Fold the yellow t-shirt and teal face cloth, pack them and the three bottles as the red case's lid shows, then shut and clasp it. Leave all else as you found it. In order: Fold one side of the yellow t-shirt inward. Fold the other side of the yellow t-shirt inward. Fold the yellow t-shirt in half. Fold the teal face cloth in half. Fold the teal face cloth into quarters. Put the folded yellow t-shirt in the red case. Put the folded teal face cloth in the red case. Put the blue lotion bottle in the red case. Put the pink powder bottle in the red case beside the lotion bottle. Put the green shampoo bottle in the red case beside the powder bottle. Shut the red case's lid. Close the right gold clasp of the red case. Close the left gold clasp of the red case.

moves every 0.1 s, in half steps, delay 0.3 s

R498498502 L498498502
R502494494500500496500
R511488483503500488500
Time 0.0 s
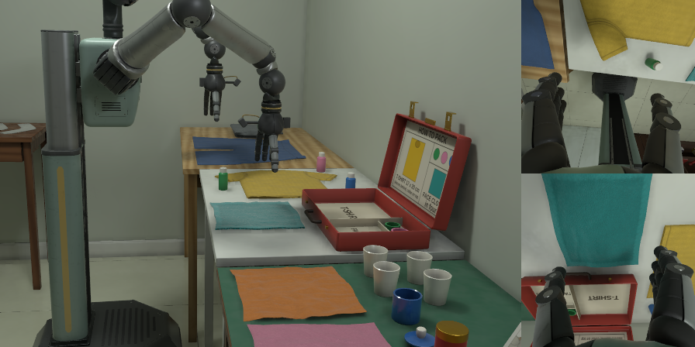C513 R508591670499600499481501598126t500425645i523574647m500574647r477574647e454483630 L459571775499600500518501402126t500576645i523426647m500426647r477426647e426476838

R522480465503500480500
R533472452504500474500
R537468446506500470500
R540468444506500468500 L498500500
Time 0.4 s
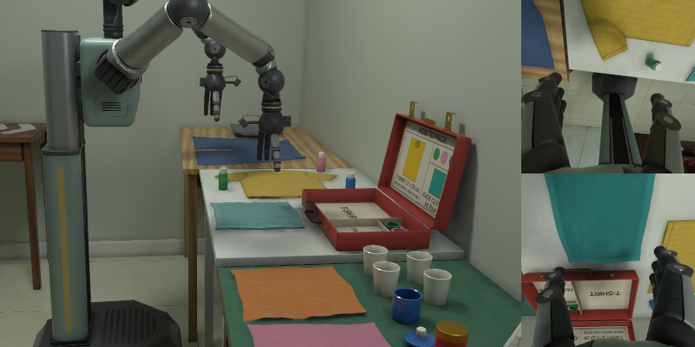C513 R510590667505600501481500598126t500425645i523574647m500574647r477574647e452484628 L459571775499600500518501402126t500576645i523426647m500426647r477426647e426476838

R540470444506502468500
R542470444506502468500
R535474452504500472500
R526478466501500478500
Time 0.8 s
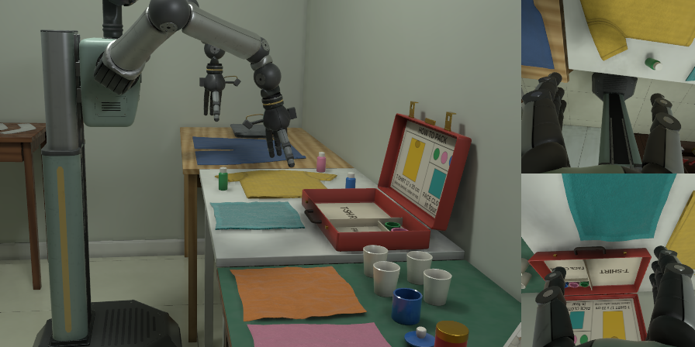C513 R521583654529595506481500598126t500425645i523574647m500574647r477574647e439488613 L459571775499600500518501402126t500576645i523426647m500426647r477426647e426476838

R513486481501500486500
hold
hold
hold
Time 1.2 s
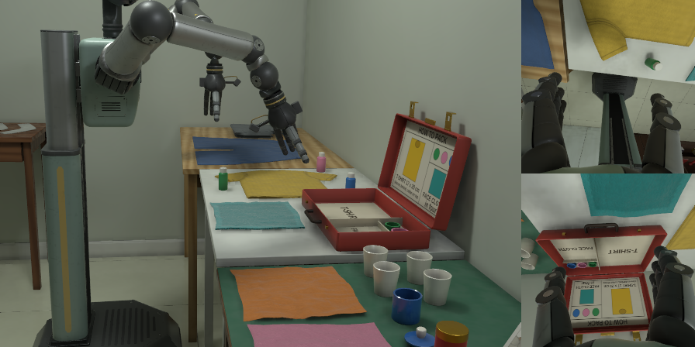C513 R527579647543590508481500598126t500425645i523574647m500574647r477574647e433493606 L459571775499600500518501402126t500576645i523426647m500426647r477426647e426476838

hold
hold
R496494502
hold
R496496502
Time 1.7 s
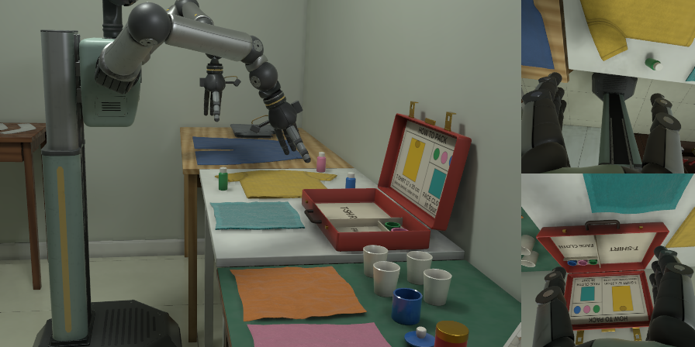C513 R527578646545589509481500598126t500425645i523574647m500574647r477574647e432495605 L459572775499600500518501402126t500576645i523426647m500426647r477426647e426476838

hold
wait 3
R498494498500502498500
R498490494498502498500
R497488490498502498500
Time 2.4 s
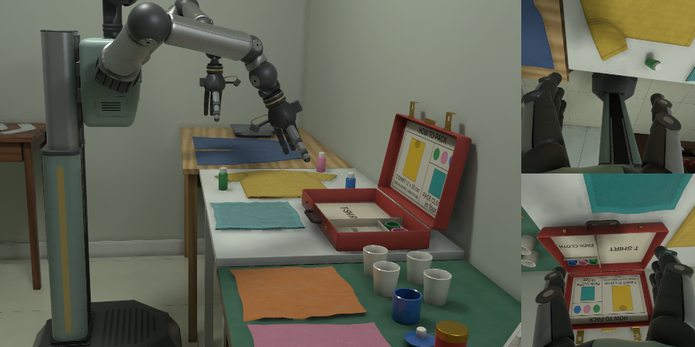C513 R527578646545589508481500598126t500425645i523574647m500574647r477574647e431494605 L459571775499600500518501402126t500576645i523426647m500426647r477426647e426476838

R497484488496504496500
R497482484496504494500
R497480480496504494500
R495478478496506494500e486494497
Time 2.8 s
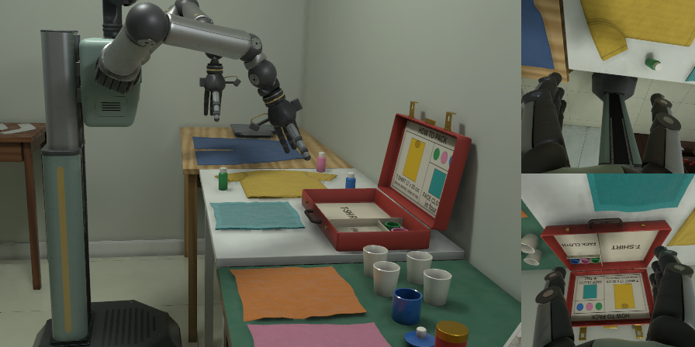C513 R527576644546588507483501598126t500425645i523574647m500574647r477574647e430495604 L459571775499600500518501402126t500576645i523426647m500426647r477426647e426476838

R494478476494506494500e484492497
R492478471496506494500e480498493
R488484469498508496500
R486492471500506496500
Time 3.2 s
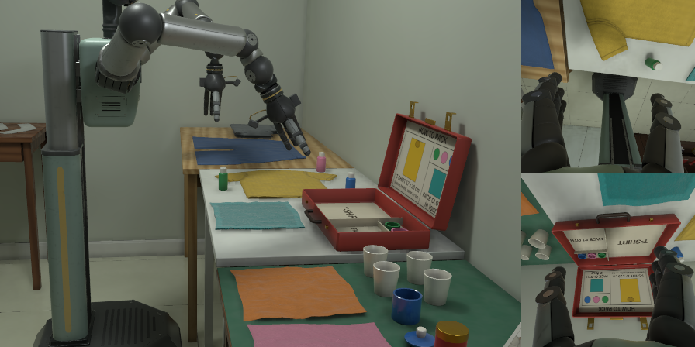C513 R527572639550586503487505599126t500425645i523574647m500574647r477574647e427495603 L459572775499600500518501402126t500576645i523426647m500426647r477426647e426476838

R482500471502506498500e479518487
R480508475504504500500e479518487
R477518483506502502500e481526485
R475528490510500505500e483538483
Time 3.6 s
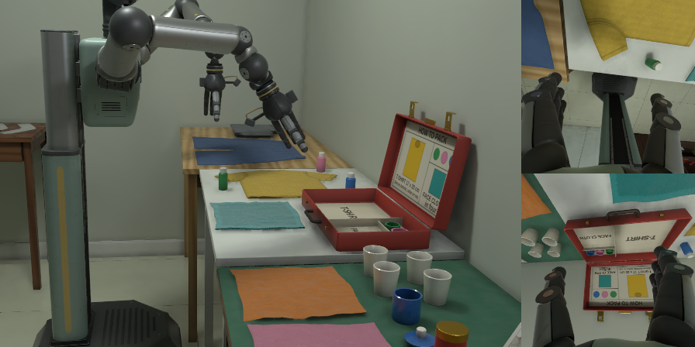C513 R525570633553585500491505599126t500425645i523574647m500574647r477574647e422497600 L459572775499600500518501402126t500576645i523426647m500426647r477426647e426476838

R474534498512498505500e485546483
R477538509514496505500e491550485
R479544521516492505500e495554488
R480546533516488507500e497558488
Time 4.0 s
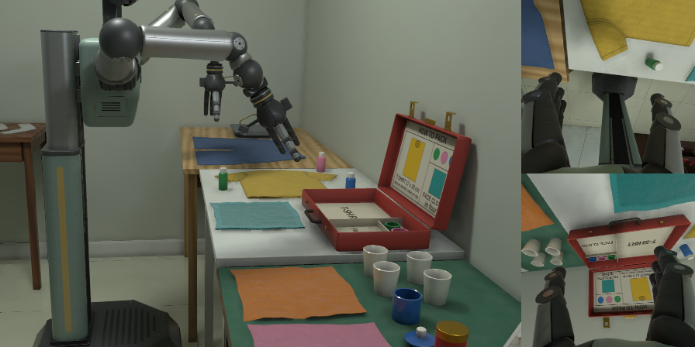C513 R521575629551586505492499600126t500425645i523574647m500574647r477574647e417504596 L459572775499600500518501402126t500576645i523426647m500426647r477426647e426476838

R483542545516486505500e504560492
R486540559516484505500e516566497
R490538571516482505500e524564501
R491536582516478505500e528564506
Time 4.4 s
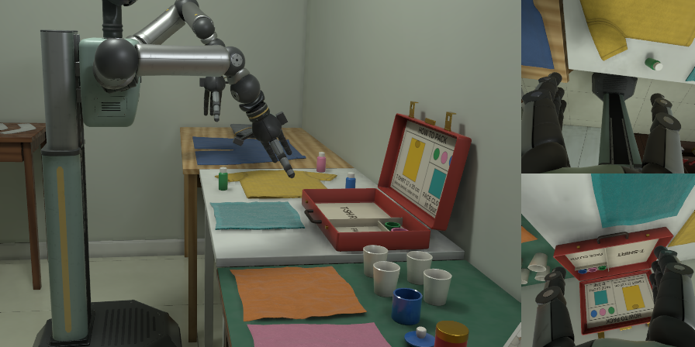C513 R517585635547587518486487598126t500425645i523574647m500574647r477574647e415515593 L459572775499600500518501402126t500576645i523426647m500426647r477426647e426476838

R492530590516474503500e534560508
R492522598514472503500e545554515
R494514604512470501500e549544519
R491510608510468501500e553536523
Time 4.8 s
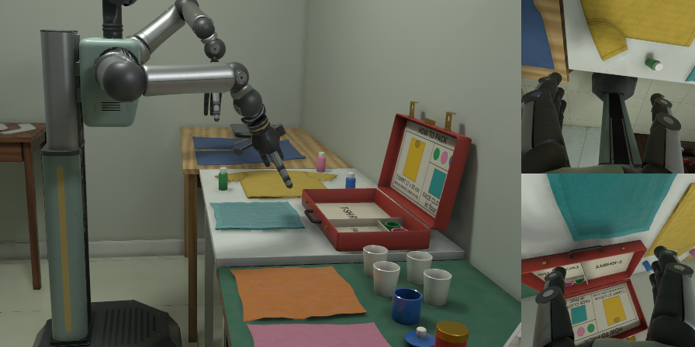C513 R515593651539585535472475593126t500425645i523574647m500574647r477574647e419528593 L459571775499600500518501402126t500576645i523426647m500426647r477426647e426476838

R489506612508464500500e562532530
R487500613506462498500e566522534
R483496609504462496500e566510536
R477492609502460496500e570500540
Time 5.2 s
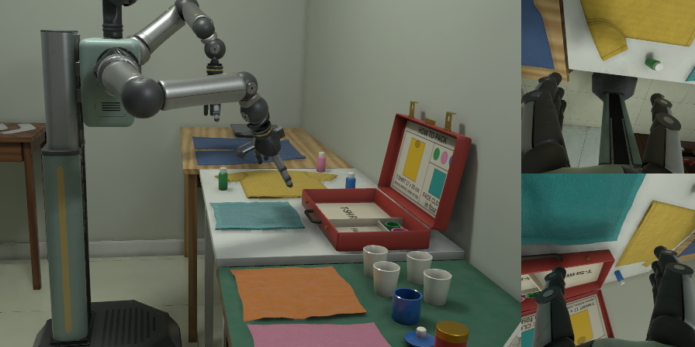C513 R512597677526582552448466579126t500425645i523574647m500574647r477574647e432539599 L459571775499600501518501402126t500576645i523426647m500426647r477426647e426476838

R474490603498460496500e569496544
R472488594496460496500e567486546
R471488586494460494500e565476548
R471488574492460494500e563466550
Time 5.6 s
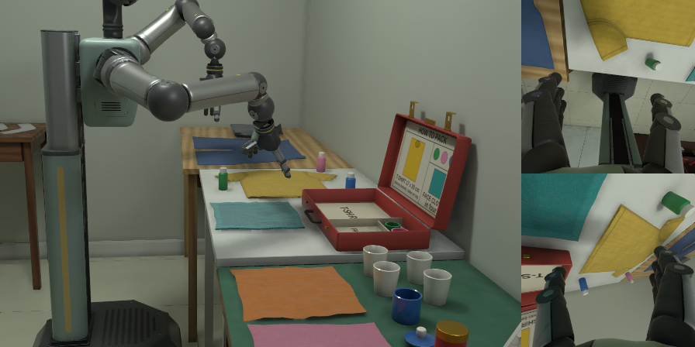C513 R508596700511580558427467560126t500425645i523574647m500574647r477574647e446539607 L459572775499600501518501402126t500576645i523426647m500426647r477426647e426476838

R470488564488460493500e555458552
R471490550486464493500e551454549
R473490540484466493500e547450547
R478490531483468491500e539444547
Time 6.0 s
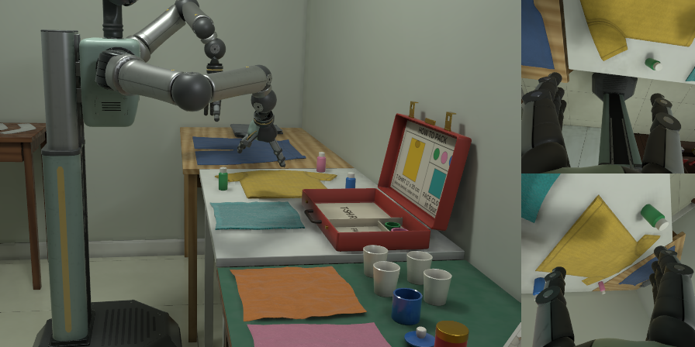C513 R502594715499583556412472539126t500425645i523574647m500574647r477574647e456535615 L459571775499600501518501402126t500576645i523426647m500426647r477426647e426476838

R481490521483470491500e531442546
R485492509482472493500e525442546
R490490501481474491500e521440547
R494490496479478491500e517440547
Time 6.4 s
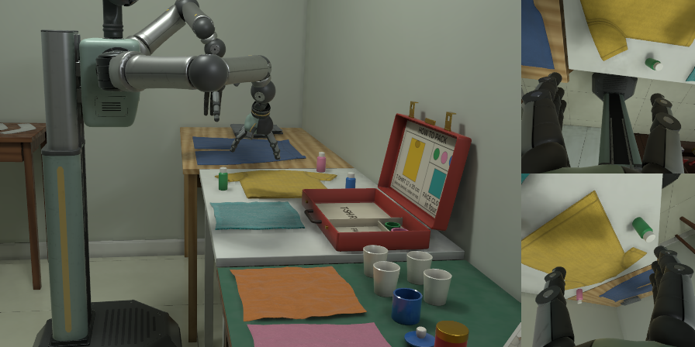C513 R497593723492589544403482519126t500425645i523574647m500574647r477574647e465523625 L459572775499600501518501402126t500576645i523426647m500426647r477426647e426476838

R497490490479482491500e510442539
R501488484480484493500e506444538
R503486480480486493500e502446536
R505486478482488493500e500454532
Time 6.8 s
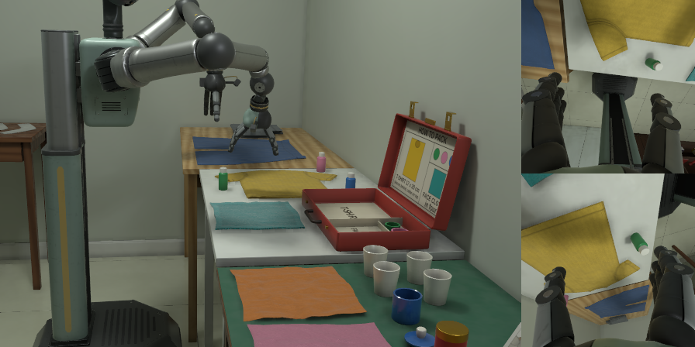C513 R496591722491595529401490503126t500425645i523574647m500574647r477574647e469511634 L459572775499600500518501402126t500576645i523426647m500426647r477426647e426476838

R507486478482488493500e496452530
R507484478484490493500e496458528
R507484478486494493500e495464524
R505486480488494495500e495470522
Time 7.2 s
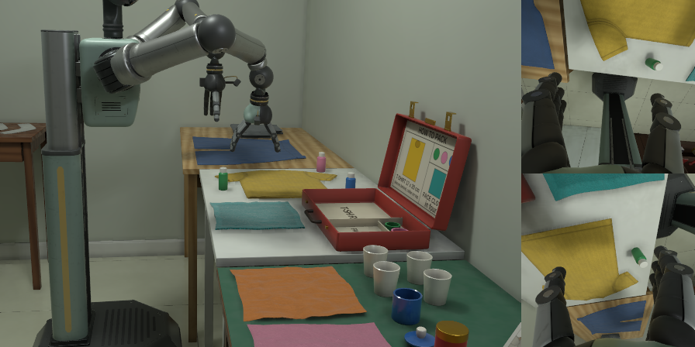C513 R497589717494599515400495493126t500425645i523574647m500574647r477574647e469499641 L459571775499600500518501402126t500576645i523426647m500426647r477426647e426476838

R505488482488496495500e495474522
R505488484490498495500e495478518
R503490488494498498500e497484514
R500494492496498498500e499490510
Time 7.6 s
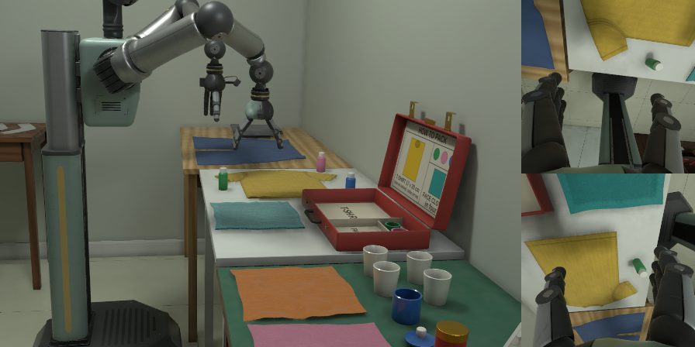C513 R499586713498600505401499488126t500425645i523574647m500574647r477574647e467491646 L459572775499600500518501402126t500576645i523426647m500426647r477426647e426476838

R500496496
hold
hold
R498502500t500501500i500499500m500499500r500499500 L498504500500494500500t500498500i500502500m500502500r500502500
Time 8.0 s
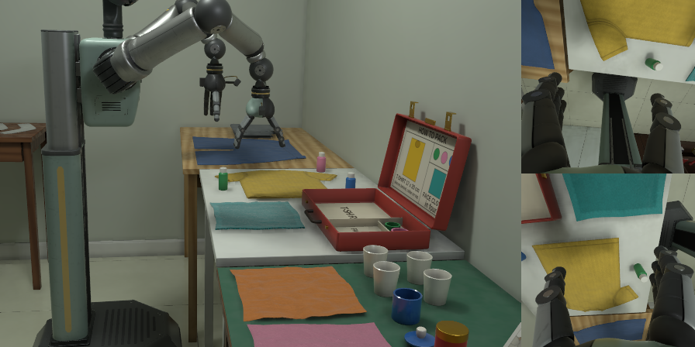C513 R500585710500600500401500487126t500425645i523574647m500574647r477574647e466487648 L459571775499600500518501402126t500576645i523426647m500426647r477426647e426476838

R496506502t500505500i500495500m500495500r500495500 L500510500500488500500t500495500i500505500m500505500r500505500
R496512504t500508500i500492500m500492500r500492500 L504518500500480500500t500491500i500508500m500508500r500508500
R496516506t500510500i500490500m500490500r500490500 L506524500500474500500t500490500i500510500m500510500r500510500
R496518506t500510500i500489500m500489500r500489500 L506528500500468498500t500490500i500511500m500511500r500511500
R496520506t500508500i500489500m500489500r500489500 L506532500500466498500t500492500i500511500m500511500r500511500
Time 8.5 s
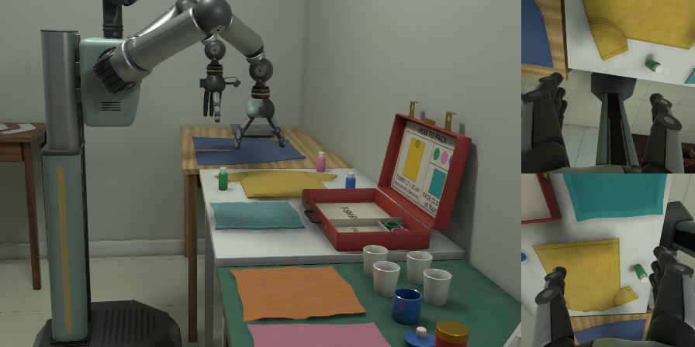C513 R500585710500600500401500487126t500426645i523572647m500572647r477572647e466487648 L459573775499600500523501403126t500574645i523428647m500428647r477428647e427477838

R494522506t500507499i500489499m500489499r500489499 L508532500500466500500t500493500i500511500m500511500r500511500
R494522508t500506499i500489499m500489499r500489499 L508532500500464500500t500494500i500511500m500511500r500511500
R496522506t500506500i500489500m500489500r500489500 L506532500500464500500t500494500i500511500m500511500r500511500
R496522506t500507499i500489500m500489500r500489500 L508532500500464500500t500493500i500511500m500511500r500511500
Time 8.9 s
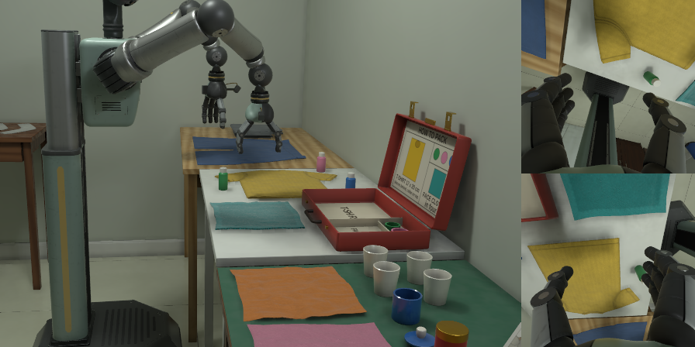C513 R500590711500600501401500487101t500438646i523557647m500557647r477557647e468490649 L462580775500600500547501412101t500562645i523443647m500443647r477443647e432482838

R496520506t500508499i500489500m500489500r500489500 L508532500498466498500t500492499i500511500m500511500r500511500e514520497
R496522508t500510500i500488500m500488500r500488500 L508532499500466498500t500491499i500512500m500512500r500512500
R494522506t500510500i500488500m500488500r500488500 L506532500500466500500t500490500i500512500m500512500r500512500
R494520506t500510500i500495500m500495500r500495500 L506532500500466500500t500490500i500505500m500505500r500505500
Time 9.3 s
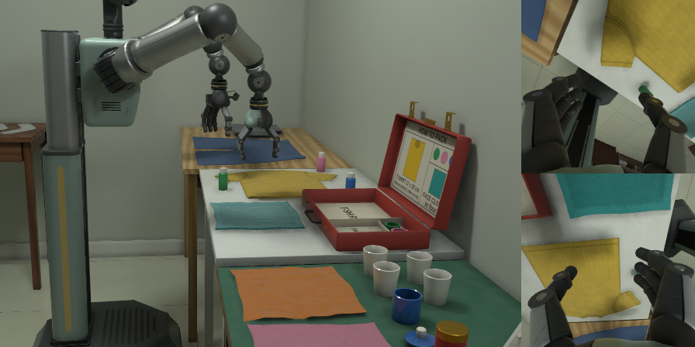C513 R499595713500600500401500487082t500445645i523545647m500545647r477545647e470492651 L464587775499600500569501428082t500555646i523455647m500455647r477455647e435487838

R496520506t500510500i500495500m500495500r500495500 L508532500500464498500t500490500i500505500m500505500r500505500
R496522508t500510500 L508530500500464500500t500490500
R496522506t500511500 L508530500498466500500t500490500
R494522506t500508499i500495499m500495499r500495499e507506516 L508532500498466498500t500496499i500503499m500503499r500503499
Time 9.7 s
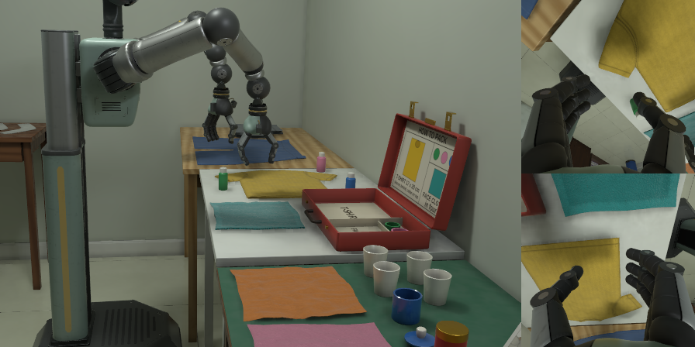C513 R498600714500600500401500487062t500454645i523534647m500534647r477534647e472495652 L466594775499600500584501445063t500547645i523466647m500466647r477466647e438491837

R496520506t500501500i500499500m500499500r500499500e507508516 L508532500500466498500t500487497i500508498m500508498r500508498
R496520508500500500500t500501500 L506532500500464500500t500498500i500501500m500501500r500501500
R494522506t500505499i500499500m500499500r500499500 L506532498500464500500t500497500i500500501m500500501r500500501
R496522506t500515497i500493499m500493499r500493499 L508532499500466500500t500501501i500496501m500496501r500496501
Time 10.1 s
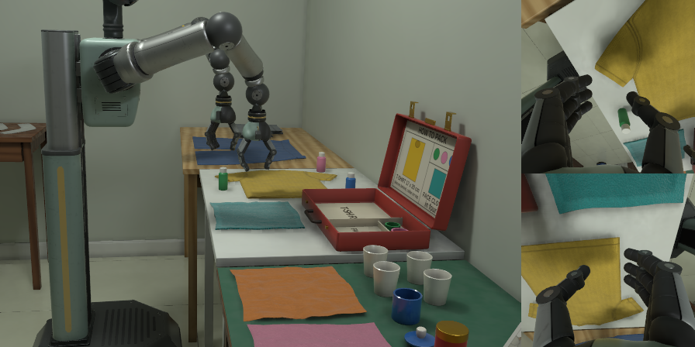C513 R498605715500600500401500487049t500464645i523531646m500531646r477531646e473497654 L468601775500600500595500469050t500537645i523468647m500468647r477468647e441497837

R496518506t500502500i500501500m500501500r500501500 L506528500500470500500e513522491
R496516506 L506526500500472498500e510518493
R496514504 L504520500500478498500e506514498
R496510502 L502514500500484500500
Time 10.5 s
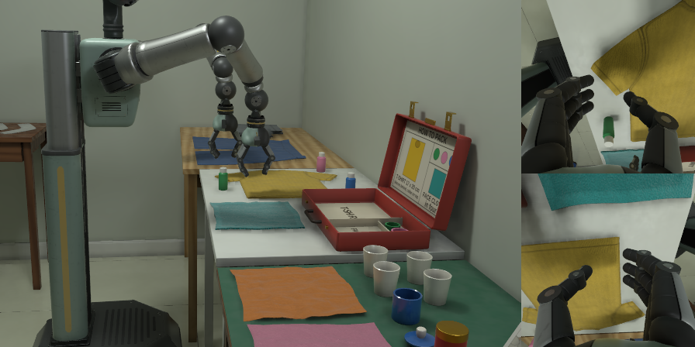C513 R497610717500600500401500487038t500472644i523527646m500527646r477527646e475500656 L470609775500600500600500498045t500533645i523470647m500470647r477470647e444504836

L500506500500492500500
hold
L498498500
hold
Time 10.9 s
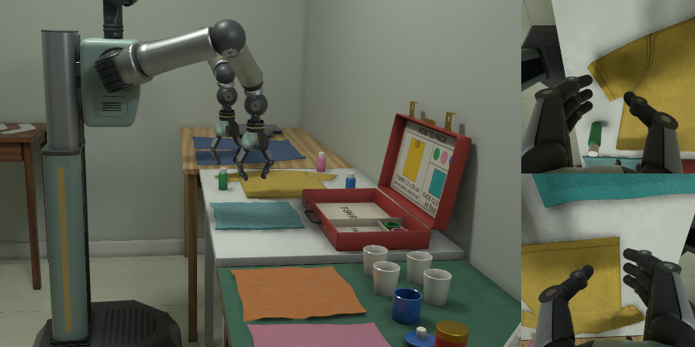C513 R497613718500600500401500487045t500468645i523531646m500531646r477531646e476502657 L471613775500600500599500512046t500533645i523469647m500469647r477469647e445506835

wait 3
R500500498 L496496500
hold
R498498500
hold
hold
